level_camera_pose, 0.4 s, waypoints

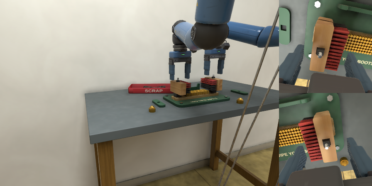R 386 128 904, 0 100 0, 95 0 32, 74. L 194 137 839, 0 100 0, 95 0 32, 74. Base. Camera 1083, -1 25 97, 100 3 0
R596532476500600500595500532074 L548534460500600500595500532074 B500500500

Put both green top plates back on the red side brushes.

R618530483500600500595500532048 L534530455500600500595500532048
